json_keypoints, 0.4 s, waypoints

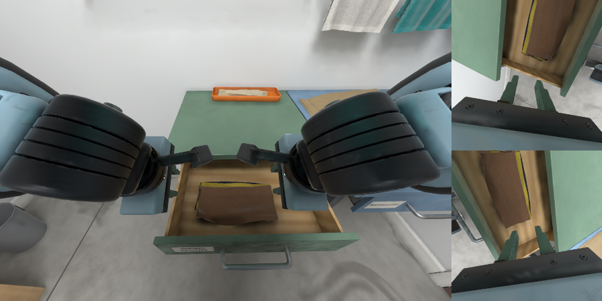R 426 -113 880, 45 0 -89, 89 1 45, 35. L 420 115 880, 44 -1 -90, -90 0 -44, 35. Base. Head 0 45. Camera 238 1 1158, 71 0 -71, 0 -100 0
{"right": {"points": [372.1, -112.8, 987.6, 401.2, -113.5, 868.0, 450.5, -113.2, 892.7]}, "left": {"points": [366.8, 115.8, 987.3, 395.3, 114.7, 867.5, 444.6, 114.9, 891.8]}, "base": [0.0, 0.0, 0.000], "head": [-0.001, 0.785]}

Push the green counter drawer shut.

{"right": {"points": [374.4, -113.5, 986.6, 403.1, -114.2, 866.9, 452.5, -113.8, 891.5]}, "left": {"points": [369.2, 115.0, 986.5, 397.2, 114.1, 866.6, 446.7, 114.3, 890.8]}, "base": [2.5, -0.9, 0.000], "head": [-0.003, 0.783]}
